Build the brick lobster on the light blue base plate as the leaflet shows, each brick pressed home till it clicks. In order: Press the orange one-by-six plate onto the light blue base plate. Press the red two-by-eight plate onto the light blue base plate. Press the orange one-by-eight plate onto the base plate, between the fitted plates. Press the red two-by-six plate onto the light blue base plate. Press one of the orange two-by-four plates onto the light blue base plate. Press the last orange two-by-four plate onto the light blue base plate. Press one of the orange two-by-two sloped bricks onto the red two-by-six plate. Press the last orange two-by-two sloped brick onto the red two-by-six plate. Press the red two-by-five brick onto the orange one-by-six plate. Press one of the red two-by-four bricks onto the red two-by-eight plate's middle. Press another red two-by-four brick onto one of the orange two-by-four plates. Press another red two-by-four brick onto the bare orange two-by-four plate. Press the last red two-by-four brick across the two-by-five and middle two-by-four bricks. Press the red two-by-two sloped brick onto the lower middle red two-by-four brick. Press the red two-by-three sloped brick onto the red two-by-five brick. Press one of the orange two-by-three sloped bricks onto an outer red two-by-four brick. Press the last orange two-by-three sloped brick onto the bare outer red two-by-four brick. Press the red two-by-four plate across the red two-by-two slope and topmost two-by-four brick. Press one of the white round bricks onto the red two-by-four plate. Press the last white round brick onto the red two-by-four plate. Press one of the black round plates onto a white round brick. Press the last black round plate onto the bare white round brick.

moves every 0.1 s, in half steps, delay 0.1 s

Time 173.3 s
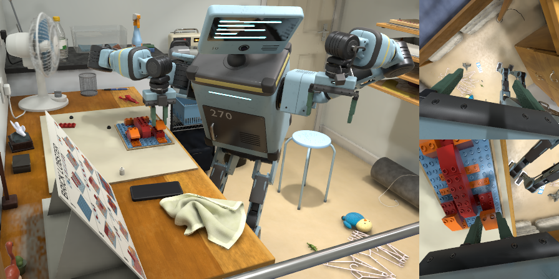C525 R460645586499600499592501538030e399597632 L594609526501600500409500542110e655572570

R500504500
hold
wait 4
R500506500502500499500
R500512500
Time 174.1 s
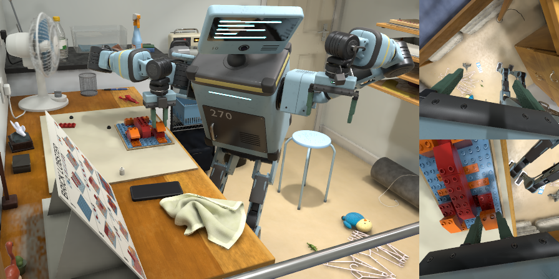C525 R460646586499600499592501539030e398598632 L594609526501600500409500542110e655572570

R500512500
R500508500
R500506500
R500508500
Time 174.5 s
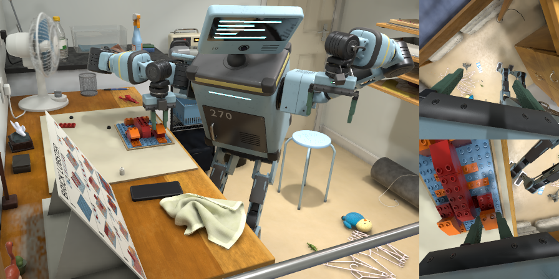C525 R460648586500600499592500539030e398599632 L594609526501600500409500542110e655572570

R500512500
R500518500
R500524500
R500526500
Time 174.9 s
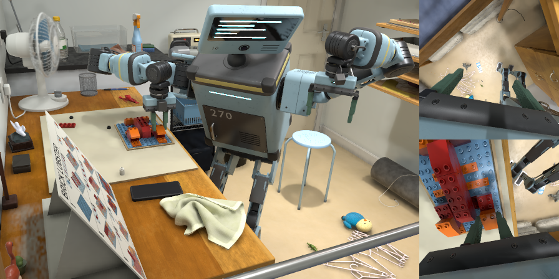C525 R460650586500600499592501539030e398600631 L594609526501600500409500542110e655572570

hold
hold
R500516500
R501506502
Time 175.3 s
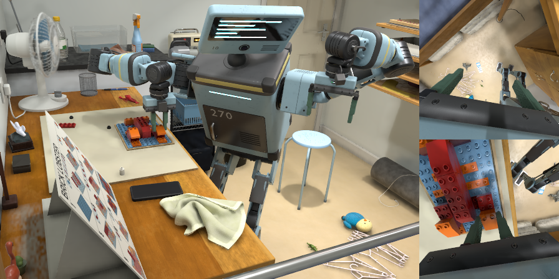C525 R460650586500600499592501538030e398600631 L594609526500600500409500542110e655572570

R501504502
hold
hold
R500504500500500497510
R500504500500500497508
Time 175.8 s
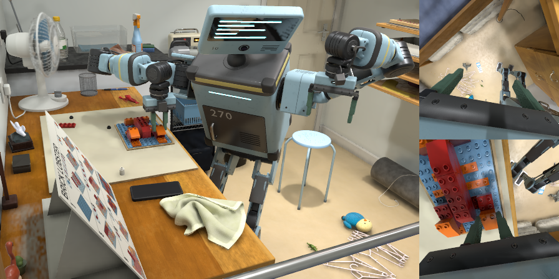C525 R460650586500600499592501538030e398600631 L594609526501600500409500542110e655572570

hold
hold
hold
hold
R498474501
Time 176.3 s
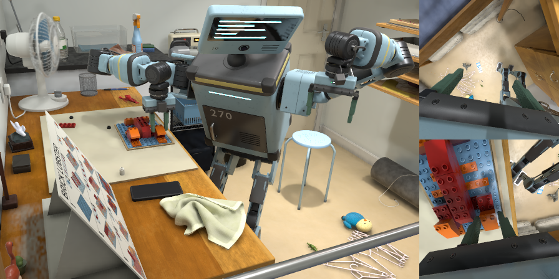C525 R460650586501600499592500538038e398601632 L594609526501600500409500542110e655572570

R491450502500496500493e503474513
R462452507500484500500
R428470516500472500500
R410486522500464500500
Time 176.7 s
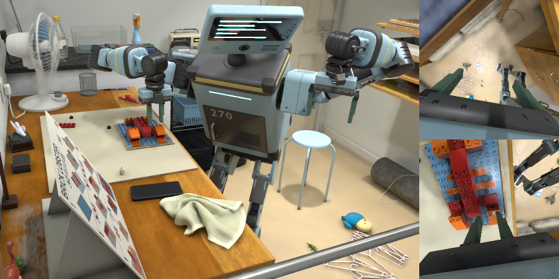C525 R454642587501600499589500546031e398598636 L594609526500600500409500542110e655572570

R406492520500462500500
R408494519500462500500
R409496520500464500500
R409500520500464503500
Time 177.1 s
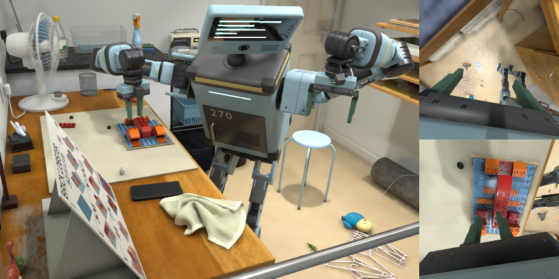C525 R434640591502600499573500568031e394605653 L594609526500600500409500542110e655572570

R409500520500462503500
R409502520500462500500
R409502520500462500500
R408504519498462501500
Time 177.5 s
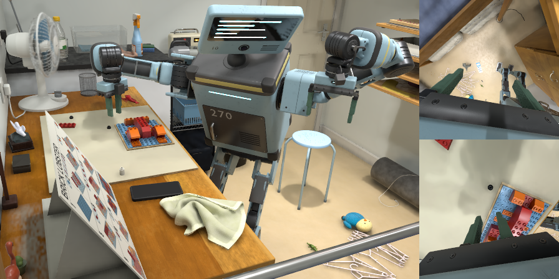C525 R414640596501600499552500586031e395610665 L594609526500600500409500542110e655572570

R408504519500462503500
R409506520501462502500
R409508520500464500500
R409512520498464501500
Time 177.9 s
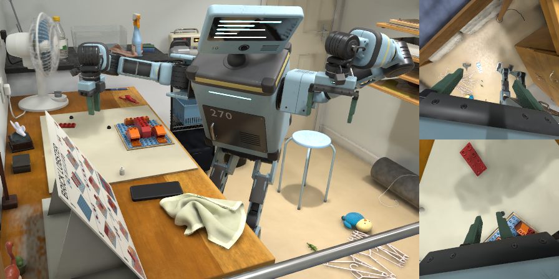C525 R395641600501600499526501597031e396613672 L594609526500600500409500542110e655572570

R409514520498462501500
R411516519500462503500
R417520517500466503500
R434526513501474502500
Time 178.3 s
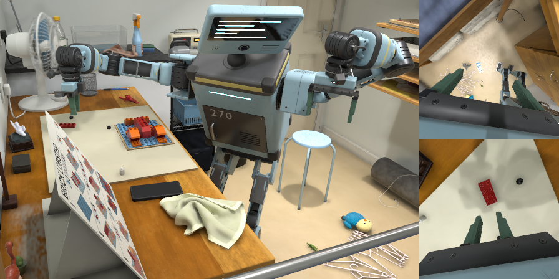C525 R375644605500600499499501600031e397614675 L594609526501600500409500542110e655572570

R455528510500480500500
R478526504
R494522502
R500514500
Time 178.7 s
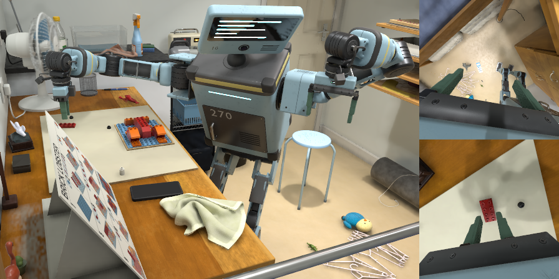C525 R367650607500600499487501599031e397615675 L594609526501600500409500542110e655572570

hold
hold
hold
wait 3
R500514497
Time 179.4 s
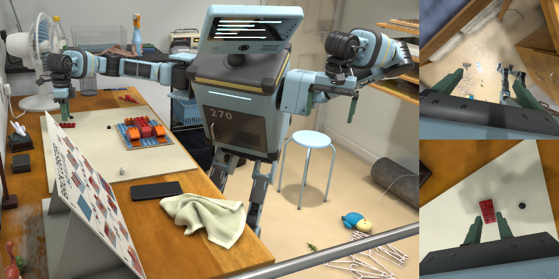C525 R367651607500600499488501599031e397615676 L594609526501600500409500542110e655572570

R499528496501500502500
R499530498
R500520500
R500512500
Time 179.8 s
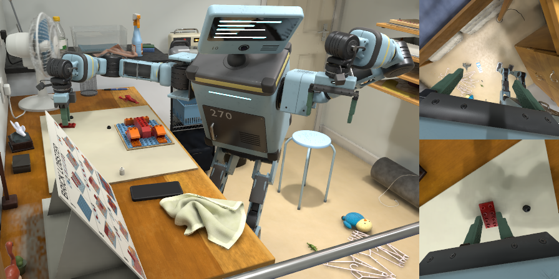C525 R366656607500600499487501599031e397616676 L594609526501600500409500542110e655572570

R500506500
hold
hold
R500500500500500500469
hold
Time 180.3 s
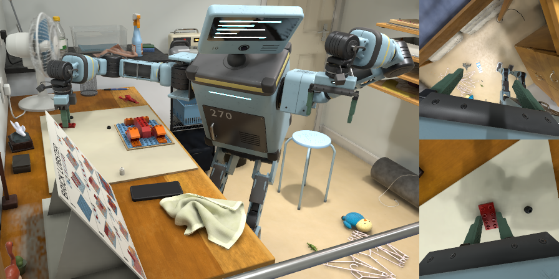C525 R366657606499600499487501599031e397616676 L594609526501600500409500542110e655572570

hold
hold
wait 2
R506476498
R518454496500498500500
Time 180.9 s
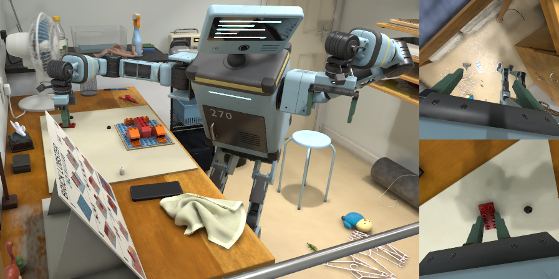C525 R366657607499600499488501599025e397616676 L594609526501600500409500542110e655572570

R545446490500494500500
R570450483500492500500
R588460479500492500500
R595470479500492500500
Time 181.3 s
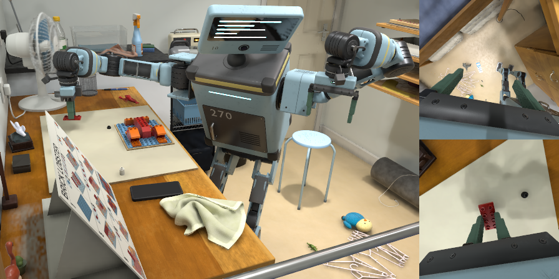C525 R376647604499600499484501599025e397615675 L594609526501600500409500542110e655572570

R600478478500490497500
R601482477500490497500
R601486477499490498500
R601488477500490500500e494486467 Le501500502
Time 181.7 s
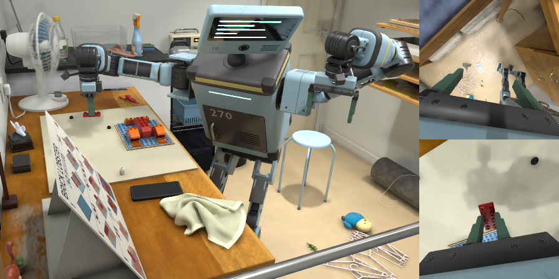C525 R397641600499600499477501597025e396614672 L594609526501600500409500542110e655572570

R601490477502490499500
R601492477500490497500
R602494478500490497500
R601494477499490498500
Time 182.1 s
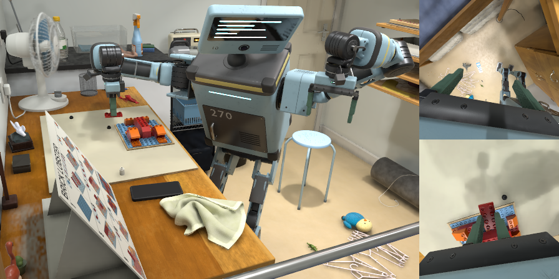C525 R419639595499600499470501595025e394611663 L594609526501600500409500542110e655571570

R597496477500490500500
R588498479500492500500e504478431
R567502485499494498500
R547506491499496498500
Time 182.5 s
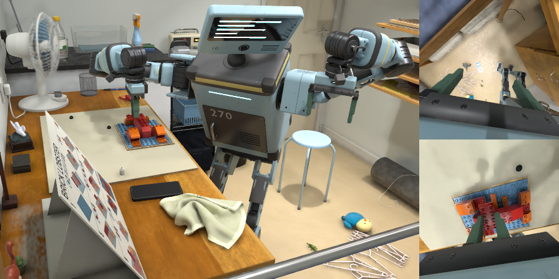C525 R439638590499600499463501593025e394607648 L594610526501600501409500542110e655572570

R525514496
R506518498
R499512498
hold
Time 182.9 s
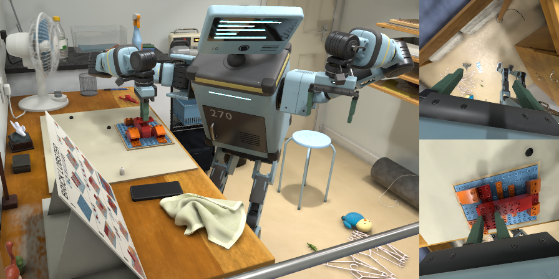C525 R446641589499600499462501592025e395607643 L594609526501600500409500542110e655572570

R500500500
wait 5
R500506500502500499500
R500510500
R499510498
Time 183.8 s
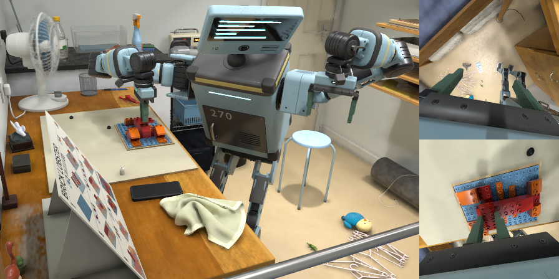C525 R446642588500600499462501592025e395607643 L594609526501600500409500542110e655572570

R500508500
R500506500
R500508500
R500512500
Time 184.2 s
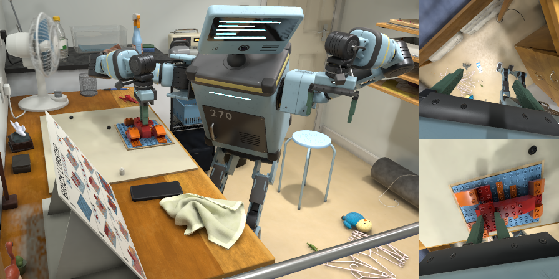C525 R446644588500600499462501592025e395608643 L594609526501600500409500542110e655572570

R500518500
R500524500
R500526500
hold
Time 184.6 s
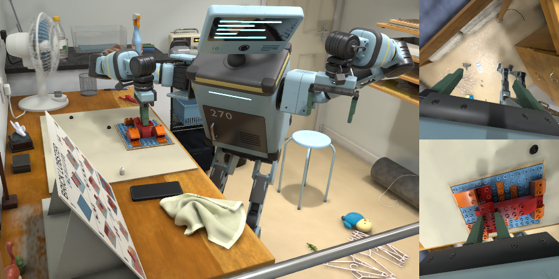C525 R446645588500600499462501592025e395609643 L594609526500600500409500542110e655572570

hold
R500514500
R500504500
R500500500
hold
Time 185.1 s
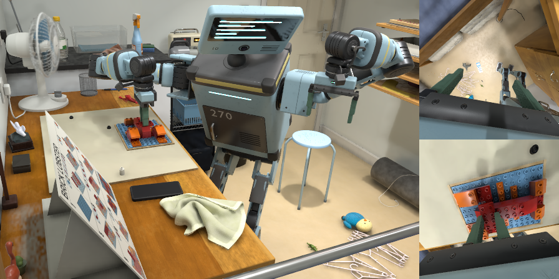C525 R446645588500600499462501592025e395609643 L594610526501600501409500542110e655572570

hold
R500500500502500499510
R500500500502500499508
hold
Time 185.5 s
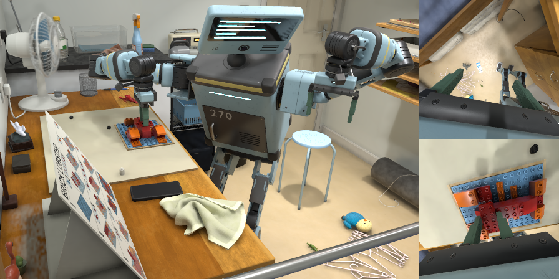C525 R446645588500600499462501592035e395609643 L594609526501600500409500542110e655572570

hold
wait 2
R492482496
R479464489500504500494
R452468474498510501500
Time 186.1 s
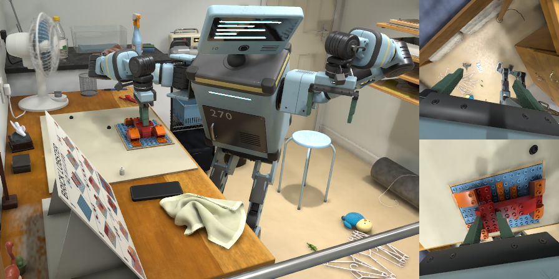C525 R445644588500600500462501592033e395609643 L594609526501600500409500542110e655572570

R426482464500514500500e498498514
R411492458500516500500e500498510
R407496456501516502500
R409500455500516503500
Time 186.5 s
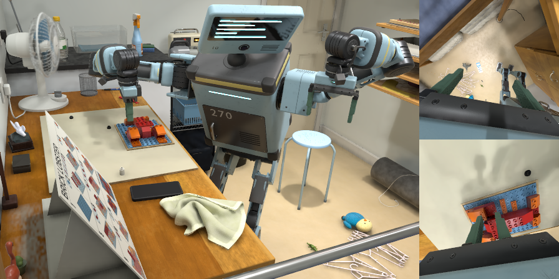C525 R431638581501600499471501596027e394608645 L594609526501600500409500542110e655571570

R409502452498518501500
R407504453498518501500
R407506453498516501500
R409508455500516503500
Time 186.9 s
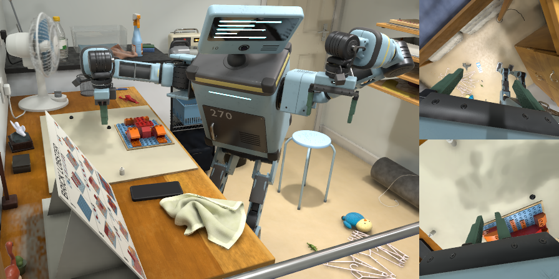C525 R411638571501600499483501599027e395609642 L594609526501600500409500542110e655572570

R409510455500518503500e504494466
R409514452498518501500e506492459
R410516454498516501500
R415524457500516503500
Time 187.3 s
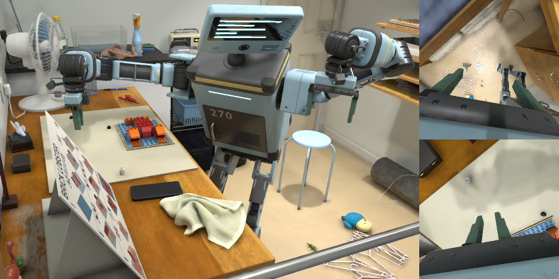C525 R391640562500600499496501600027e396608635 L594609526501600500409500542110e655571570

R425528462500514503500
R445530472498510501500
R465530482498506501500
R484528490
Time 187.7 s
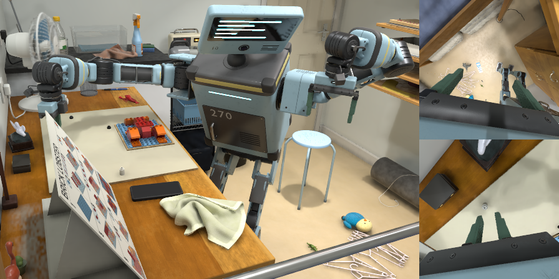C525 R375645554501600499506501600027e398609625 L594609526501600500409500542110e655572570

R495522494
R499512498
hold
hold
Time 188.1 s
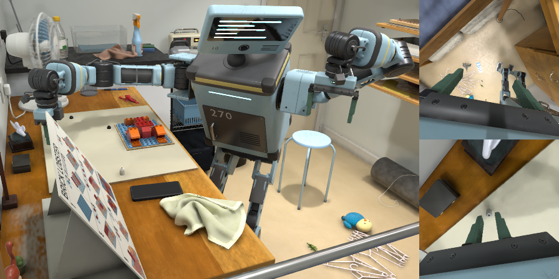C525 R373650553500600499507501600027e399611624 L594609526501600500409500542110e655572570

hold
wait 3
R502508499
R502518499
R500526500
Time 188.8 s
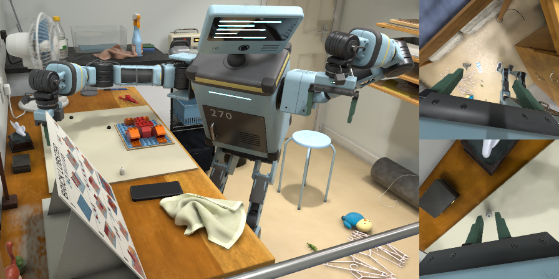C525 R373651553500600499507501600027e399611624 L594609526501600500409500542110e655572570

R498530501
R500522500
R500510500
R500502500
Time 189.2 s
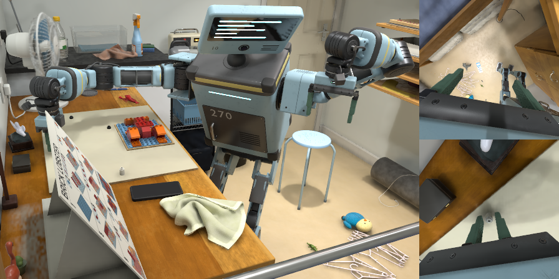C525 R373656553500600499507501600027e398613625 L594609526501600500409500542110e655572570

R500500500500500500473
hold
hold
hold
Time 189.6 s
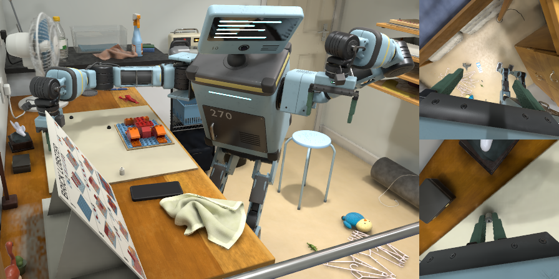C525 R373657553500600499507501600015e398614625 L594609526501600500409500542110e655572570

hold
hold
R507476502
R517452509
R544442521500502500500
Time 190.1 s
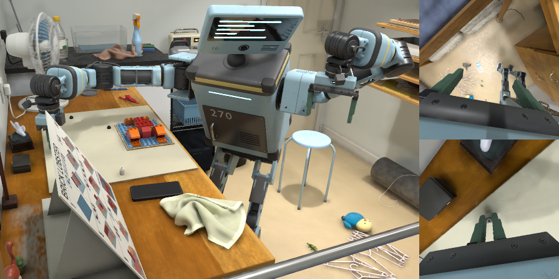C525 R374653553500600499507501600014e398613625 L594609526501600500409500542110e655572570

R572450533
R588460540
R594468546502502499500
R597476546e491492543
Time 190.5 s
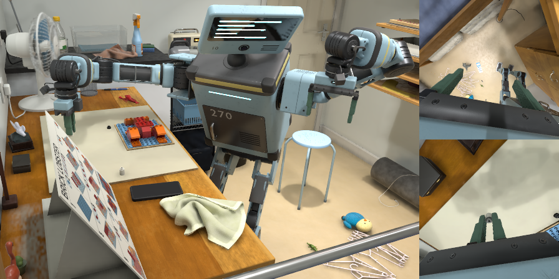C525 R390643560499600498508502600014e396610633 L594609526501600500409500542110e655572570

R599482545502502499500e494492535
R600486546e497494528
R600488546500502497500
R600488546500504497500
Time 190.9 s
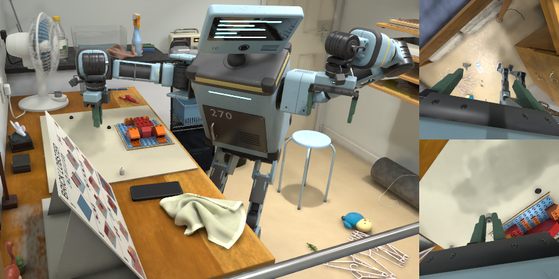C525 R411639570499600499509501600014e395609641 L594609526501600500409500542110e655571570

R601490545
R601492545
R601494545502502499500
R599494545e503482488
